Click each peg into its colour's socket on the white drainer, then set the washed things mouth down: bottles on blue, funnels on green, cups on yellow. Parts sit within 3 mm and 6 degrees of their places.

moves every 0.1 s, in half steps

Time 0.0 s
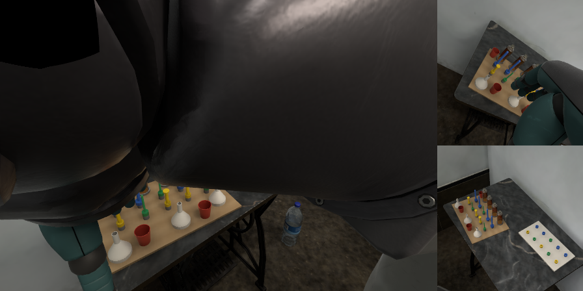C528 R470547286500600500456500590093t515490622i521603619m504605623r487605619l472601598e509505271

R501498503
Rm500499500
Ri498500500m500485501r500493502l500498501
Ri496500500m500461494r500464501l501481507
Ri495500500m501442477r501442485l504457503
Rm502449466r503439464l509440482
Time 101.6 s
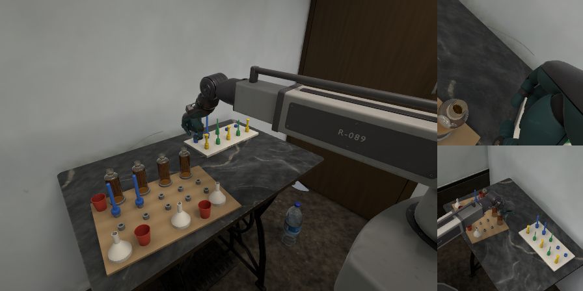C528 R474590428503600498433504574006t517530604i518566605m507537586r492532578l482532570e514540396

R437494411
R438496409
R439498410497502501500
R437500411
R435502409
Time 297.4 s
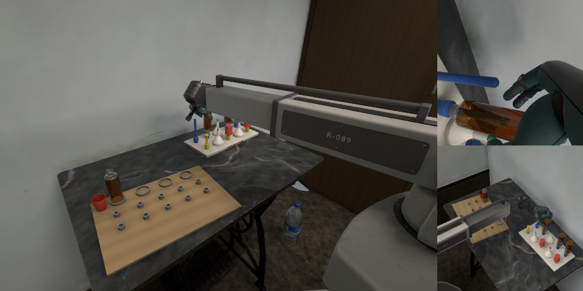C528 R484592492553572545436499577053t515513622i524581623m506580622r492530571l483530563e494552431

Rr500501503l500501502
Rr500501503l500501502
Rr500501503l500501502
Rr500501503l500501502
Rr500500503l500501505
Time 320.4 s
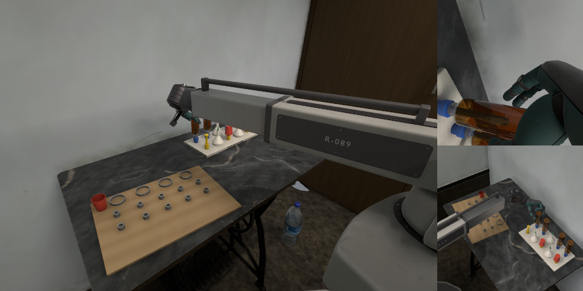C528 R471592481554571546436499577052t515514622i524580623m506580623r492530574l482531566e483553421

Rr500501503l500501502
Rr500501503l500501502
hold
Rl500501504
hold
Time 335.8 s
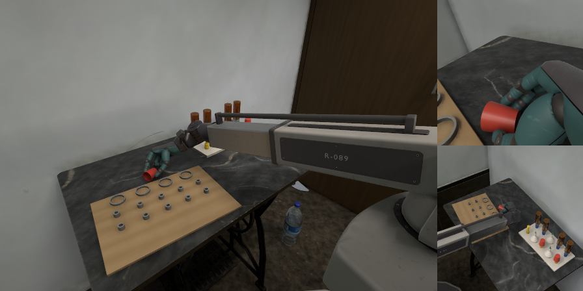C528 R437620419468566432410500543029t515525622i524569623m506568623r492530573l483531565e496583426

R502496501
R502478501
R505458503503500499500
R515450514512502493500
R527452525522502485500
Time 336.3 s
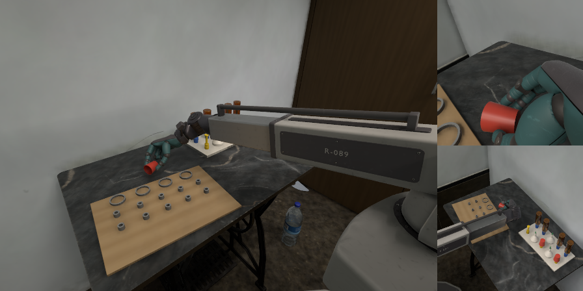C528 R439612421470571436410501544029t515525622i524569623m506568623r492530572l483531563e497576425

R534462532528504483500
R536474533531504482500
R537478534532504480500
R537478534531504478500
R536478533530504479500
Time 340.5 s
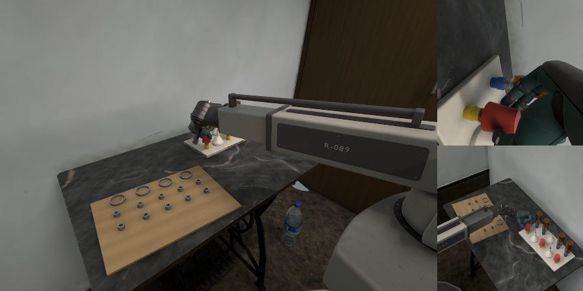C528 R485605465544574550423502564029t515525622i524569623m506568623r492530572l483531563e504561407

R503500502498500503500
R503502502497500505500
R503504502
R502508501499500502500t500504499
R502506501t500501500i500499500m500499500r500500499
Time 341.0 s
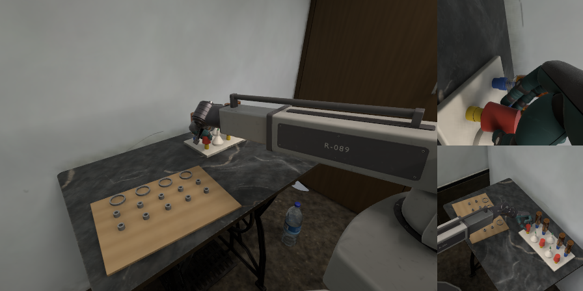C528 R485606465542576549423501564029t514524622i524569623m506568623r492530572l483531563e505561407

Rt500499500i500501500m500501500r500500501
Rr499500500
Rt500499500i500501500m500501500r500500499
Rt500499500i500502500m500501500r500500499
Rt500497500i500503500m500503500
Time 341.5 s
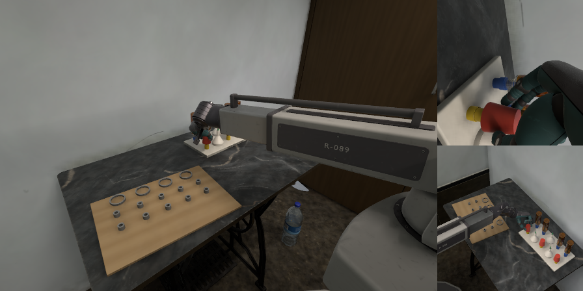C528 R485606465542576549423501564033t514523622i524571623m506569623r492530572l483531563e505562407

Rt500494500i500507500m500508500r500500501l500500502
Rt501491500i500509500m500510500r500501503l500500503
Rt501494500l500500504
Rt501497500i500503500r500501503l500500504
Rr499501503
Rl500501502
hold
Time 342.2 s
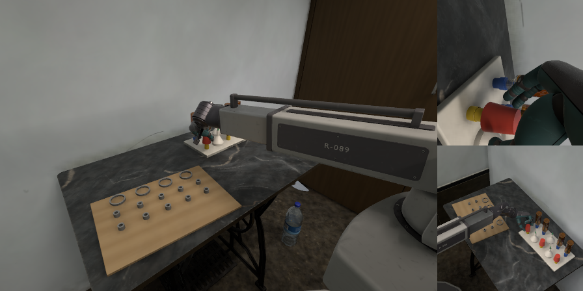C528 R485606465542576549423501564051t515514622i524580623m506580623r491531578l482531569e505562407

R502498501l500501501
Rl500501502
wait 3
Rt500502500i500502500m500498500
Rt500505500i500499500m500494500
hold
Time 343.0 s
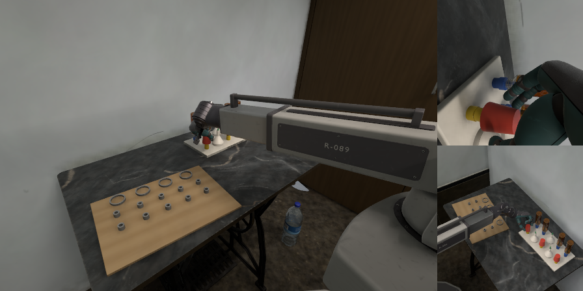C528 R485606465542576549423501564046t515517622i524580623m506576623r491532579l482532570e505561407

Ri500499500m500494500
Ri500499500m500494500
Rm500494500
Rt500501500m500494500
Rt500504500m500494500
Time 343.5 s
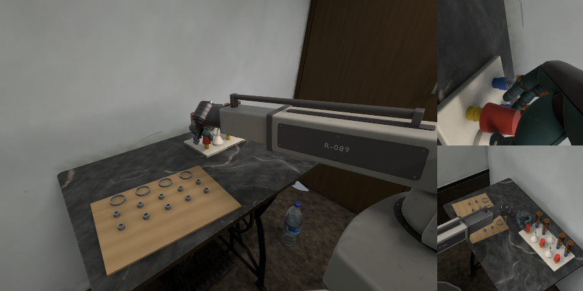C528 R485606465542576549423501564039t516520622i524579623m506567623r491532579l482532570e505561407

Rt499504500m500494500
Rt499505500m500499500
Rt500501500i500504500m500498499
Rt500505499i500502500m500495498r500499498l500500499
Rr501499496l501500497
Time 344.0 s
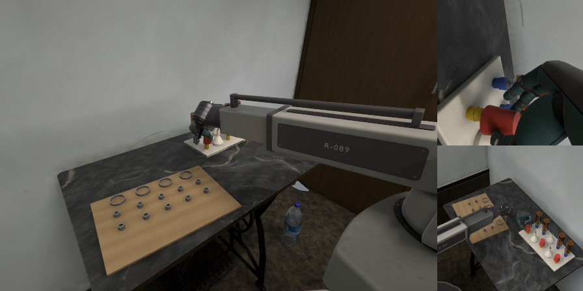C528 R485606465542576549423501564037t515522622i524582623m506565623r491531578l482532569e505561407

hold
R500496500r500499496l501500497
Rr500499496l501500497
Rr500499496
hold
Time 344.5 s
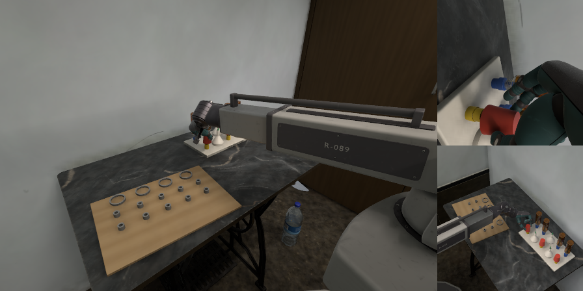C528 R485606465542576549423501564037t515522622i524581623m507565623r492530573l483532564e505561407

Rt500505499r500500497
Rt500503499m500497499r500500498
Rt500501500m500499500r500500499
Rt500499500m500501500r500500501
Ri500501500
Rt500499500i500502500m500501500
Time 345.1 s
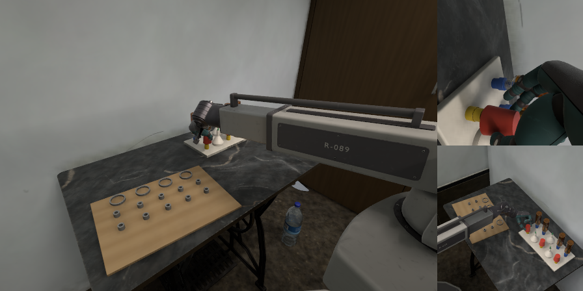C528 R485606465542576549423501564039t515521622i524582623m507567624r492530573l483532564e505561407

Rt500499500m500501500
Rt500497500i500504500m500503500
Rt500494500i500506500m500506500r500500501l500500502
Rm500509500r500501503
Rm500510499l499500502
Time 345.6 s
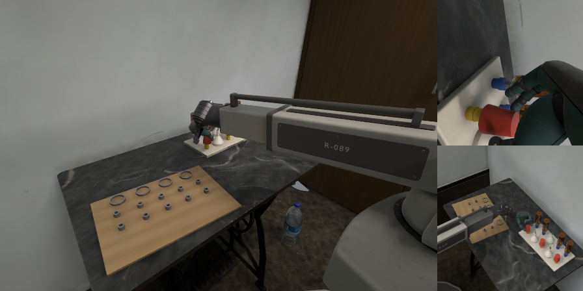C528 R485606465542576549423501564051t515515622i524588623m507575624r492530575l483531565e505561407

Rt500499500r499501503l499500502
Ri500499500l500501505
Rr500500502
Ri500498500r500500501l500501502
Ri500498500l500501502
Ri500498500
Ri500498500l500500501
Ri500497500
Ri500497500
Ri500497500
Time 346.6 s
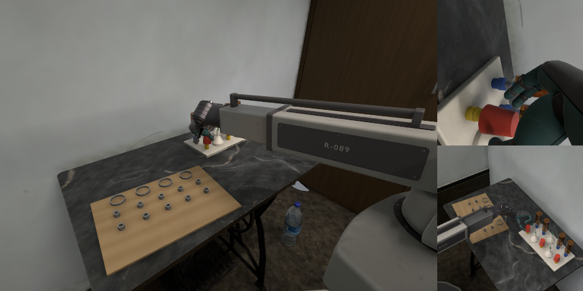C528 R485606465542576549423501564052t515515622i524582623m507580623r491531579l482532570e505561407

Ri500497500
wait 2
Rm500499500
Rt500504500i500496500m500495500
Ri500495500
Rm500495500
Rt500502500i500495500m500495500
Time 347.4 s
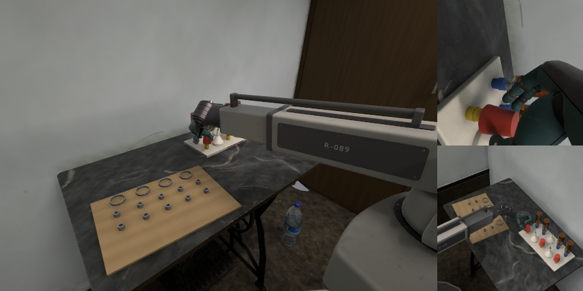C528 R485606465542576549423501564042t515518622i524576623m507575623r491531579l482532570e505561407

Ri500494500m500495500
Rt500502500i500494500m500495500
Rt500505499i500494500m500495500
Rt500506499i500494500m500495500
Rt500505500i500494500m500495500
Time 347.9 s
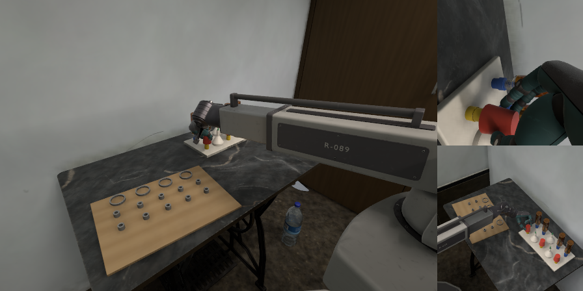C528 R485606465542576549423501564030t515522622i524567623m507567623r491531579l482532570e505561407

Rt499500500i500494499m500498500
Rt500504499i499497499r500500499
Rt501506498r500499496l501500497
Rt502507499i499498500m499498499l501499496
Ri500497500r500499496
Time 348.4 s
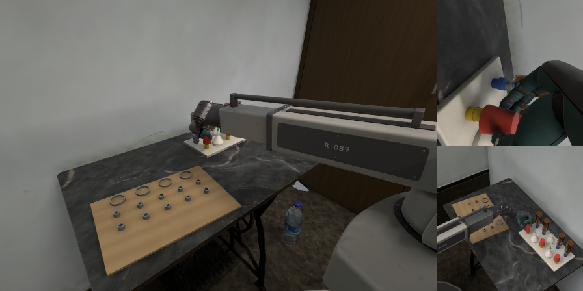C528 R485606465542576549423501564028t515523622i524566623m506566623r491531576l482532567e505561407

Rt501505499m500497499r500499496l501499497
Rt500505499i500496499r500499496
R502500504
R502500508497500505500
R500498512496500509500r500500497l501500500
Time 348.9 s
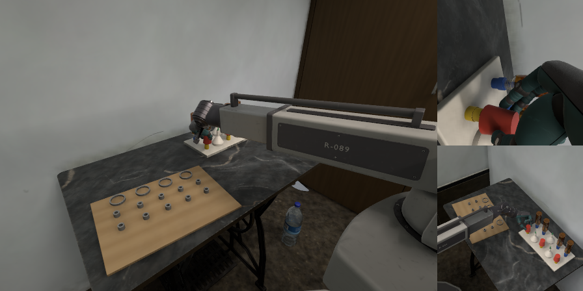C528 R485606465541577548423501564028t515523622i524565623m507566623r491529572l483531564e505561408

R499500509
R499502504t501504500i499498500m500498500r500500498
Rt500501500i500499500m500499500r499500500l500500501
Rt501500500i500501500m500501500r500500501
Rt500500499
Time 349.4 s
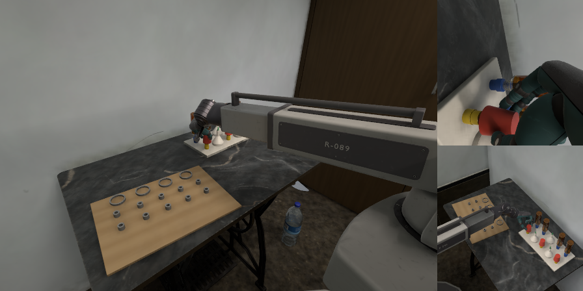C528 R484606466539579548423499564029t515522622i524565623m507566623r491529572l482531564e506561409

Rt500499500i500501500m500501500
Ri500502500m500502500
Rt500497500i500503500m500504500
Rt500494500i500509500m500509500r500500501l500501502
Rt500492500i500512500m500511500r500501503
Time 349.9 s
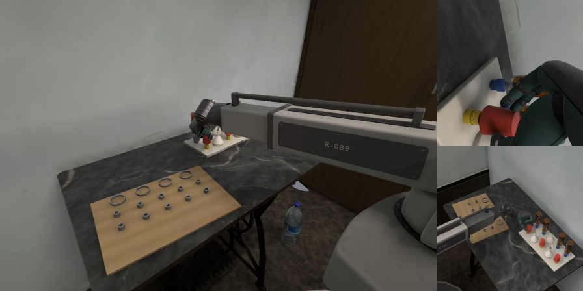C528 R484606466539579548423499564037t515519622i524570623m507571623r492530573l482531565e506561409

Ri500510500m500509500l500501504
Rt500498500r500501503l500501502
Rt500501500l500501502
Rl500501502
Rr500501501l500500503
Rl500500502
hold
Rl500500501
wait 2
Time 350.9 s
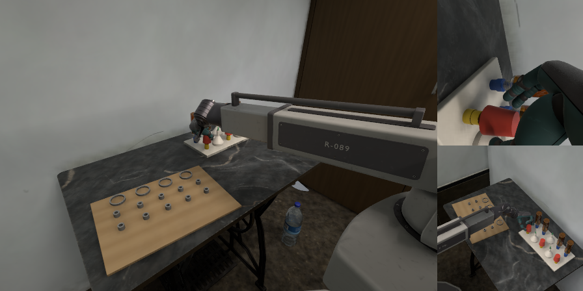C528 R484606466539579548423499564050t514515622i524580623m507580623r492532578l482532570e506561409

R504500501
R506500499t501501500m500498500
R504500501t501505500i500497500m500495500
Rm500494500
Ri500497500m500494500
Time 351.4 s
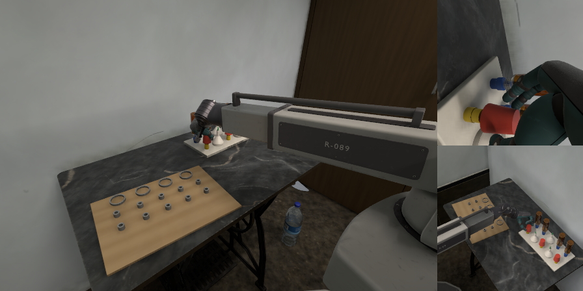C528 R485606466539579548423499564043t515519622i524577623m507575623r492532578l482532570e507561409

R502500501i500495500m500494500
Ri500494500m500494500
Rt499502500i500493500m500494500
Rt499504500i500493500m500494500
Rt500505500i500493500m500494500
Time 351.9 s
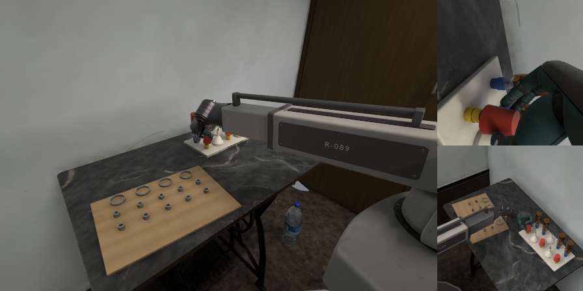C528 R485606466539579548423499564031t515521622i524568623m507566623r492532578l482532570e507561409

Rt500505500i500493500m500494500
Rt500500499i500493499m500499499
Rt500504499i499497500m499497499
Rt501508498m499496498r500499497l501500498
R502498501r500499496l501499497
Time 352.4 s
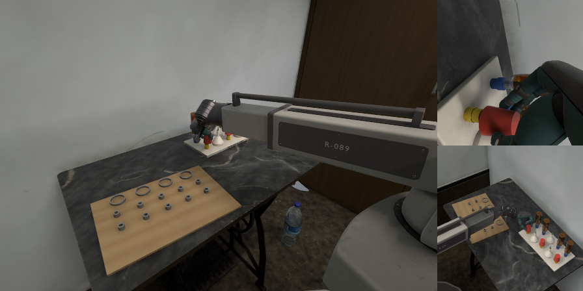C528 R485606466539579548423499564028t515522622i524565623m506564623r492531577l482532569e507561409

R502496501m500497499r500499496l501499496
Rt501507499i500497499r500499496l501500497
Rr500499496l501500497
hold
hold
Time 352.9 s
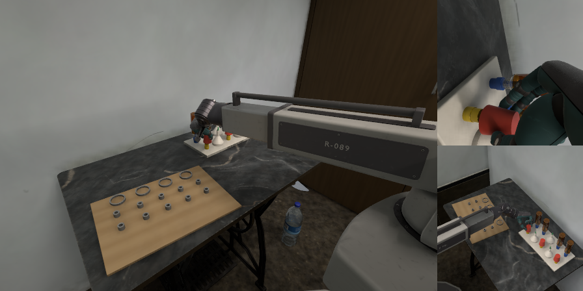C528 R485605466539579548423499564028t515522622i524565623m506564623r492530572l483531564e507560409

R497500501494500506500t500506499r500500498
R494500501490500508500
R497500501492500504500
R501502503t500505499i500498500m500498499
R501502503499500502500t500502500i500499500m500499500r500500499
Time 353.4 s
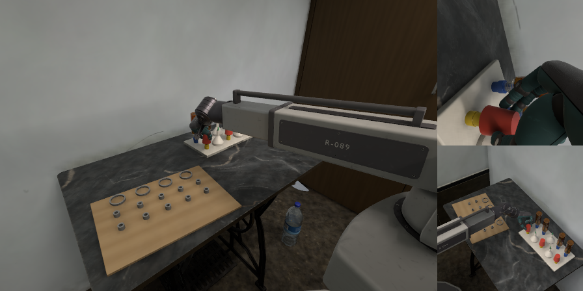C528 R484606466536582544423500564028t515522622i524565623m506565623r492530571l483531564e507559410

R502500501t500499500i500501500m500501500r500500501
Rr500500501
Rt500499500i500501500m500501500r499500500
Rt500499500i500501500m500501500r500500499
Rt500497500i500503500m500503500
Rt500494500i500509500m500508500r500500501l500500502
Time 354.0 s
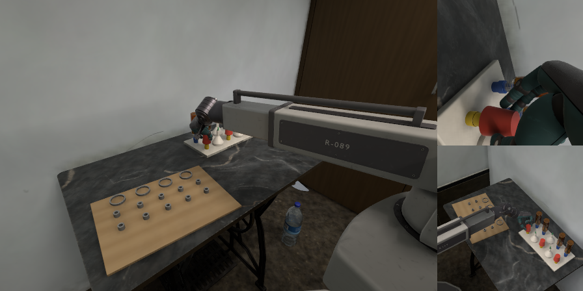C528 R484606465536583544423499564034t514519622i524568623m506568623r492530572l483531564e507559410

Rt501492500i500512500m500513500r499501503
Rt501494500i500510500l500500502
Rt500498500r499501503l500501502
Rt500501500l500501502
Rt500502500r500500502l500501502
Rr500500502l500501502
Rl500501502
Rl500501503
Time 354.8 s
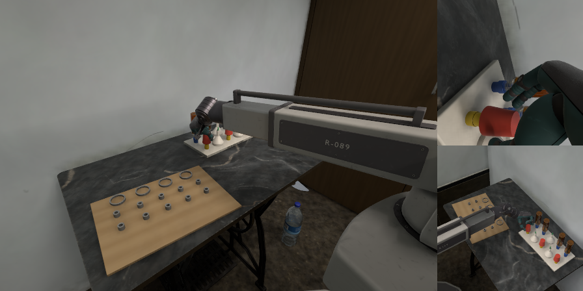C528 R484606465536583544423499564050t515514622i524579623m506580623r491531578l482533570e507559410

Rl500500502
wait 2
R500488500
R498472499
R500442500
R503418499501500498500
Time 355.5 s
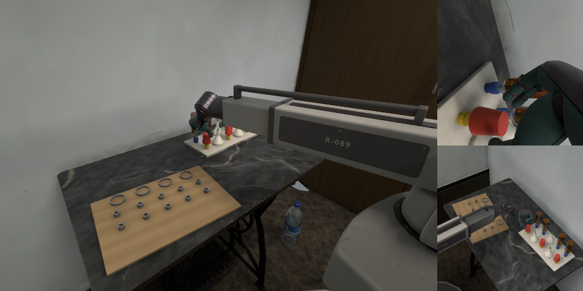C528 R484599465536583544423499564050t515514622i524579623m506580623r491531579l482532570e507554410

R514406493502500494500
R528408483502502487500
R545420472503504478500
R557434464503506471500
R557446464503506471500
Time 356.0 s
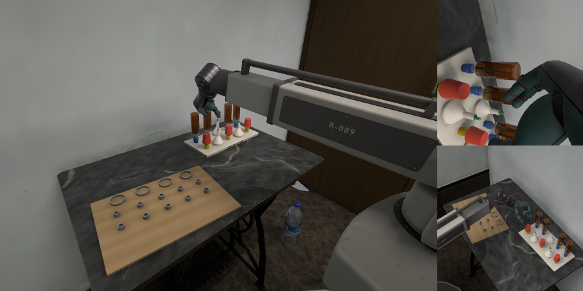C528 R493576459549575544425509566050t515514622i524579623m506580623r491531579l482532570e509535403

R549458470502504475500
R530476484501504484500
hold
hold
hold
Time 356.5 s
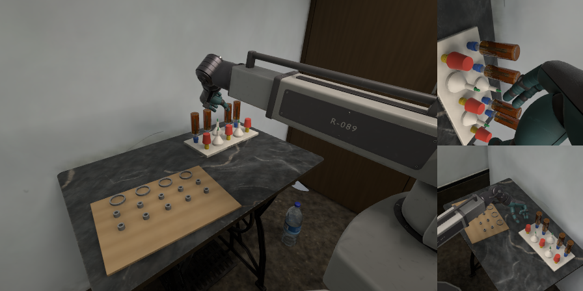C528 R500570455558569544429517568050t515514622i524579623m506580623r491531579l482532570e511531399

hold
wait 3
R501502503
hold
hold
hold
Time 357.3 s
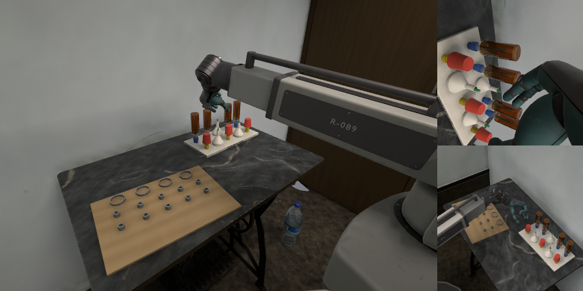C528 R500570455558569544429517568050t515514622i524579623m506580623r491531579l482532570e510531399

hold
hold
hold
hold
hold
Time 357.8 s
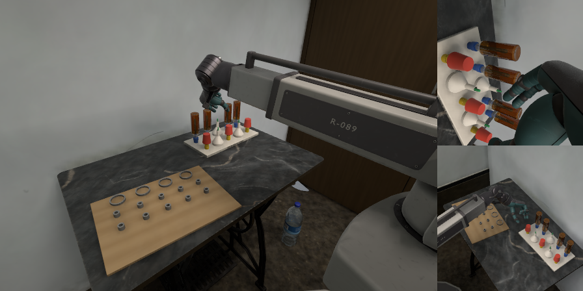C528 R500570455558569544429517568050t515514622i524579623m506580623r491531579l482532570e510531399

done
